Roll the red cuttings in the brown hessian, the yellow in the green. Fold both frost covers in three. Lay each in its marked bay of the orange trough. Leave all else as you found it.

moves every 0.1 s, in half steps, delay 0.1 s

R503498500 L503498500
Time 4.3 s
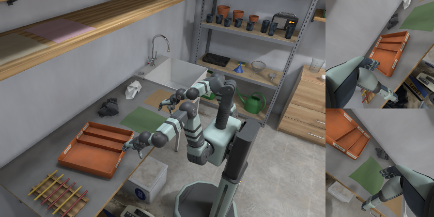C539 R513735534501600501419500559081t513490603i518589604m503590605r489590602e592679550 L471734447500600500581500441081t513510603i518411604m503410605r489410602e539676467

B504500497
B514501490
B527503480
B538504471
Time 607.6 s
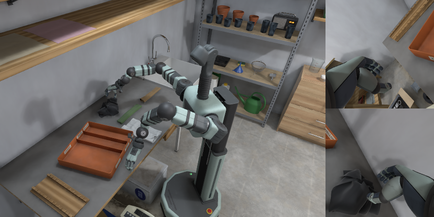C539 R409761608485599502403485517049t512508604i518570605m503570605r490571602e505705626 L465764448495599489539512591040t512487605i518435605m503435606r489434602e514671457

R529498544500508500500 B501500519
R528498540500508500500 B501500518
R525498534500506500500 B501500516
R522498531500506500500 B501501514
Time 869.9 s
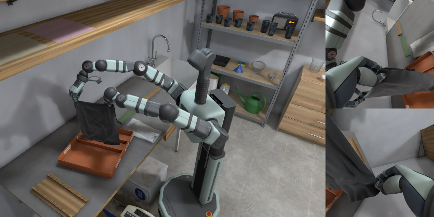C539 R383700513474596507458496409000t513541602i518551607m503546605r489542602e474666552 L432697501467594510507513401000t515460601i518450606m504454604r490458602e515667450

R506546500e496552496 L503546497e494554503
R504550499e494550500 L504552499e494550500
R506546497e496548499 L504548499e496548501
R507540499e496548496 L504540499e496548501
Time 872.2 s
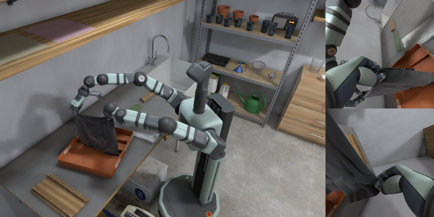C539 R381720506470595504457491410000t513541602i518551607m503546605r489542602e473684550 L429716493466594505508508401000t515460601i518450606m504454604r490458602e514686449

R499518476493500501500 L499520476494500503500
R499520479 L500522477494498503500
R499522479496498501500 L500520477494498503500
R500522477494498503500 L500520477494500503500
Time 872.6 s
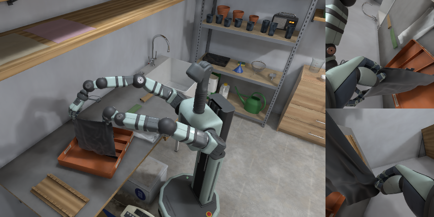C539 R379725500469595500457486411000t513541602i518551607m503546605r489542602e471687549 L428722488465594501508504400000t515460601i518450606m504454604r490458602e514686447

R499522479494498503500 L499522479496500501500
R499522482493500501500 L500524480496498501500
R499522482 L499524479493498501500
R499522482496500501500 L500522480
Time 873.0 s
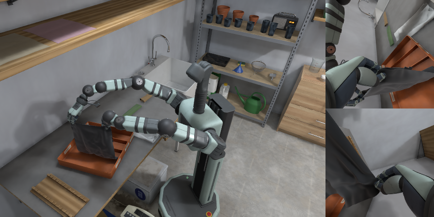C539 R378730496469595496458482411000t513541602i518551607m503546605r489542602e469690549 L427727483464593496509500400000t515460601i518450606m504454604r490458602e514687446

R500520480494498503500 L502522482496500501500
R500520483 L502520482496500501500
R502518487497500503500 L503516486496498501500
R502512490497500503500 L502512490
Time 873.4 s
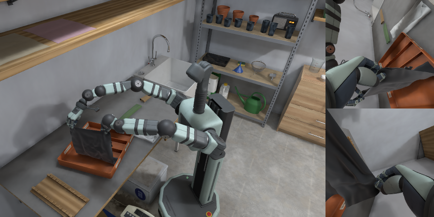C539 R377734492467594493459479411000t513541602i518551607m503546605r489542602e468693548 L426731480464593494509497400000t515460601i518450606m504454604r490458602e514687445

L503506494499500501500
hold
hold
hold
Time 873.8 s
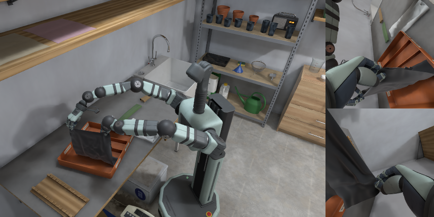C539 R377736492467594492459478412000t513541602i518551607m503546605r489542602e468694548 L426733479463593493510496401000t515460601i518450606m504454604r489458603e514687445

hold
hold
hold
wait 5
R506494503 L506492503
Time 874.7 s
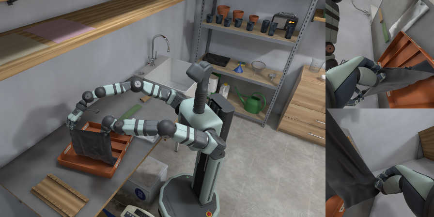C539 R377736492467594492459478411000t513541602i518551607m503546605r489542602e468694548 L426733479463593493510496401000t515460601i518450606m504454604r489458603e514687445

R507488507501500499500 L507488507503500500500
R510482513503500497500 L510482513
R511480517504500499500 L510478516504500499500
R511478520504500499500 L510476519506500500500
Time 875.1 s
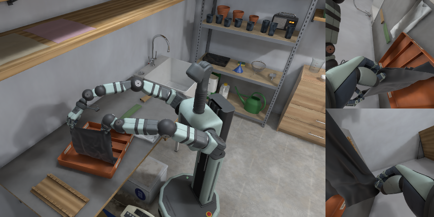C539 R378733494468594493459479411000t513541602i518551607m503546605r489542602e468692549 L426730481463593494509497400000t515460601i518450606m504454604r489458603e514687445

R511478520506500497500 L511478520506500500500
R511480520507502499500 L511478520506500500500
R512480521506502500500 L511480523506502497500
R512482524506500497500 L511482523506502497500
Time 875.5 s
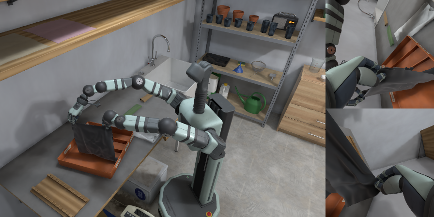C539 R379729499469595498458484411000t513541602i518551607m503546605r489542602e471688551 L428725487464593499509502400000t515460601i518450606m504454604r490458603e514686447

R512482524506500497500 L511484526506500500500
R512484524507500499500 L511484526506500500500
R512484524507502499500 L514484526507502499500
R512486527507502499500 L514486526509502497500
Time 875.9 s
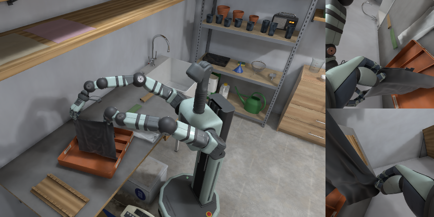C539 R381726504470595501458488410000t513541602i518551607m503546605r489542602e472686552 L429722492465594503508506401000t515460601i518450606m504454604r490458603e515685448

R514488526507500499500 L511488526507500499500
R512490527507500499500 L512490527507500499500
R511492528506502497500 L512492527
R511500526 L512502524504502499500
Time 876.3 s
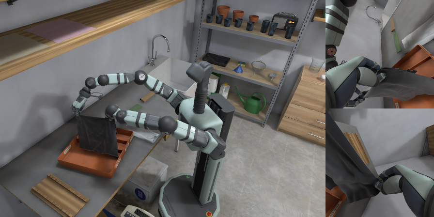C539 R383723511472596507457494410000t513541602i518551607m503546605r489542602e474682554 L431720499467594508508511401000t515460601i518450606m504454604r490458603e515685449

R511510520 L511512520
R507518507 L507520507500500500500
R503522494499498501500 L504522493497498503500
R499520482497498503500 L500520480497498503500
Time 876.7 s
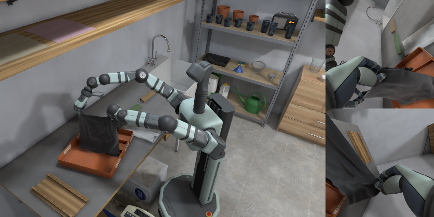C539 R383726514472596507456494410000t513541602i518551607m503546605r489542602e475682557 L432723502467594508507511401000t515460601i518450606m504454604r490458603e515685450

R498518475494500503500 L498516475496500501500
R498516472494500503500 L496516473493500501500
R496516476494500503500 L498516475494498503500
R498516477494498503500 L499518476494498503500
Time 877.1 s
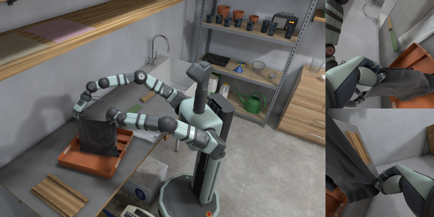C539 R382731509471596503457490410000t513541602i518551607m503546605r489542602e473684557 L430727496466594504508508401000t515460601i518450606m504454604r490458603e515685449

R499516479494498503500 L499518476
R499518476494500500500 L499520476494500500500
R498518477494500500500 L499518476493498501500
R498518477494500503500 L498518477494498503500
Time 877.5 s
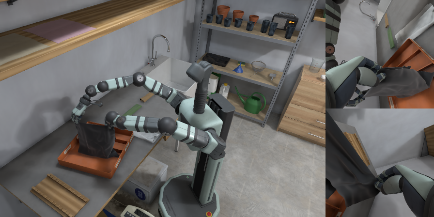C539 R381735504470595499458486410000t513541602i518551607m503546605r489542602e471687556 L429731491465594501509504400000t515460601i518450606m504454604r490458603e515686448

R498518477494500503500 L499518479496500501500
R499520476494498503500 L500520477496500501500
R499518476494498503500 L499520476494498503500
R498518477496500501500 L499520476494498503500
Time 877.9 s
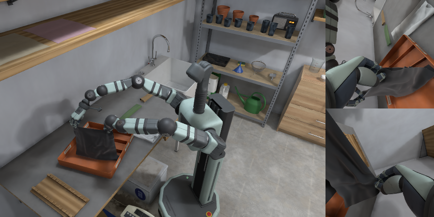C539 R379740499468595495459481411000t513541602i518551607m503546605r489542602e469691554 L428736487464593497509500400000t515460601i518450606m504454604r489458603e514686447

R498518477494500503500 L498518477494498503500
R499518479494498503500 L498518477493500501500
R499516482494498503500 L499518479493500501500
R499512484496500501500 L502514484
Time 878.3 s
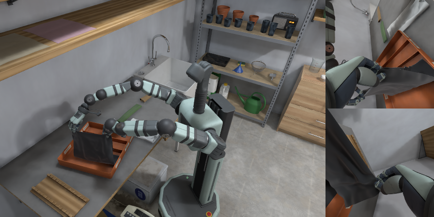C539 R378744494467594491460477411000t513541602i518551607m503546605r489542602e467695552 L426740481463592492510495401000t515460601i518450606m504454604r489458603e514687446

R502508487497500500500 L502508487499498501500
R503504492 L503504492499498501500
R503500497499500501500
hold
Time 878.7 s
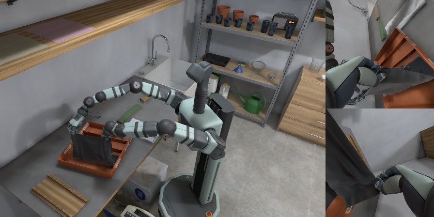C539 R377746491467594489460475412000t513541602i518551607m503546605r489541602e466697551 L426742479462592490511494401000t515460601i518450606m504454604r489458603e514687446

hold
hold
hold
hold
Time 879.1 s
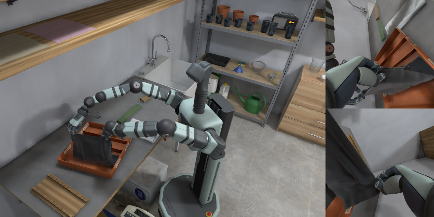C539 R377746492467594488460475412000t513541602i518551607m503546605r489542602e466697551 L426742480462592490511494401000t515460601i518450606m504454604r489458603e514687446

R504496499
hold
R504498499
hold
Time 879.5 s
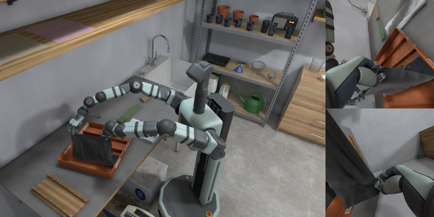C539 R377746492467594488460475412000t513541602i518551607m503546605r489542602e466697551 L426742479462592490511494401000t515460601i518450606m504454604r489458603e514687446

hold
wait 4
R504502496 L503502494499500501500
R502506490499500501500 L503506489
R500510486496500501500 L502512484497500500500
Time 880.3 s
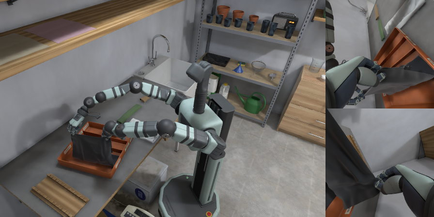C539 R377746491467594488460475412000t513541602i518551607m503546605r489541602e466698551 L426743479461592490511493401000t515460601i518450606m504454604r489458603e514687446

R500514483496500501500 L500514480496500501500
R499516482496500501500 L497516480494500503500
R497516480496498501500 L499518479496500501500
R499516479496498501500 L499518479496500501500
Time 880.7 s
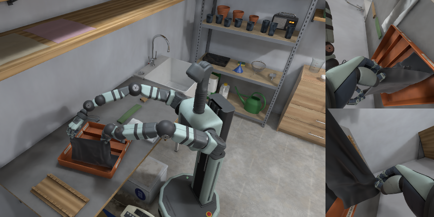C539 R376750487466593485461471413000t513541602i518551607m503546605r489542602e465702548 L424747474461591487511490401000t515460601i518450606m504454604r489457603e513689445

R499518479497500503500 L498518477496498501500
R500518480496500504500 L499516479496498501500
R500516480494500503500 L499518479496500501500
R499516482496500501500 L499518479494500503500
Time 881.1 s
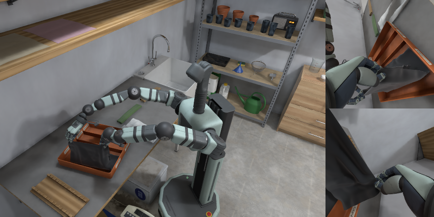C539 R375754482465592482462468413000t513541602i518551607m503546605r489541602e464706546 L423750470460590484512487402000t515460601i518450606m504454604r489457603e512691445

R499518479496500501500 L499516479
R499516479 L500516477496498501500
R499516479496500501500 L500518477496498501500
R500518480 L500518480496500501500
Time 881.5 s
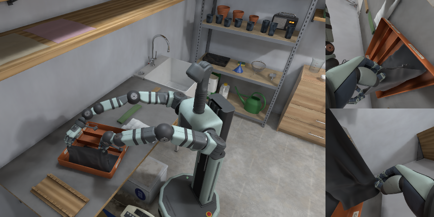C539 R373758478464591479462466414000t513541602i518551607m503546605r489542602e463712541 L422755465460589480513484402000t515460601i518450606m504454604r489457603e511692444

R500520483496500501500 L499520482496500501500
R502520487 L500520486e493520490
R503522492497498503500 L503522489496500501500e494516491
R506518494 L503518492
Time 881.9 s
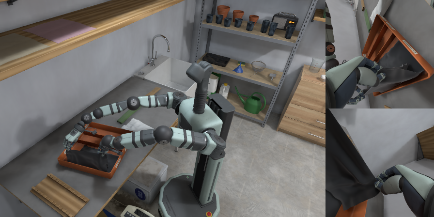C539 R372763474464590477463463415000t513541602i518551607m503546605r489542602e463720536 L421759462459589478513482402000t515460601i518450606m504454604r489457603e510695443

R509512497499500501500 L503512494
R508504500t502512494i498483494m500495498 Lm500509495
Rt501509496i499486495m500497498
hold
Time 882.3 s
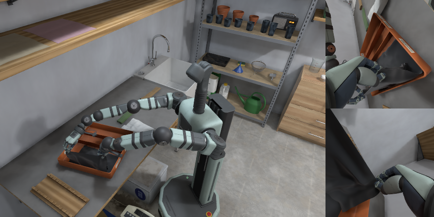C539 R372766473463590475463462415000t513541602i518551607m503545605r489542602e463724534 L421762461459588477513480403000t515460601i518450606m504454604r489457603e510696442

Rt502511495i499484494m501496498
Rt501509496i498486494
hold
Rm500496498 L506500500
Ri499485495
L504498499
Rt501512494i498483494m500495498
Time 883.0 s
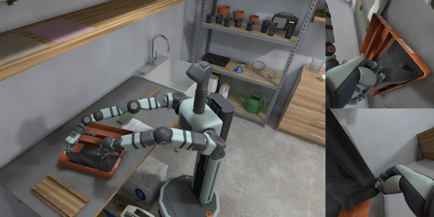C539 R372766473463590475463462415000t514541602i519551607m503546605r489542602e464724533 L421762461459588477513480403000t515460601i518450606m504454604r489457603e510696442

R508498500t501509496i498486495m500496498
hold
Rt502512494i499484494m501496498
Rt502513494
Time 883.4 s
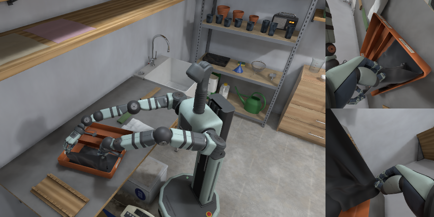C539 R372766473463590476463462415000t513541602i518551607m503545605r489541602e464725533 L421762461459588477513480403000t515460601i518450606m504454604r489457603e510696442

Rt501509496i499486495
hold
hold
Rm500496498
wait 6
R510500504 L506502503
R513502507 L506506506500498500500
R514506512 L508508509
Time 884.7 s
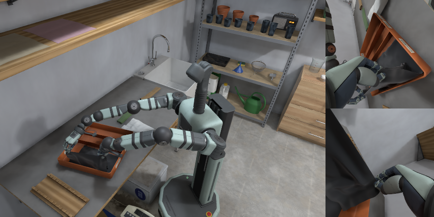C539 R372766473463590476463462415000t514541602i520551607m503545605r489542602e464725533 L421762461459588477513481403000t515460601i518450606m504454604r489457603e510696442

R515508513 L508510511501498501500
R514510512 L508512511
R513510513501500499500 L510514513503500500500
R514510514504500499500 L508512514
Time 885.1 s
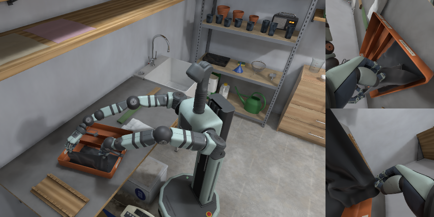C539 R373768476463590475463462415000t514541602i520551607m503545605r489542602e462721539 L422765464459588477514481403000t515460601i518450606m504454604r489457603e510696444

R512510516 L508510517503500500500
R512510516503500500500 L508510517503500500500
R510508516504502499500 L508510514504500499500
R510510513504502499500 L508512511504502499500
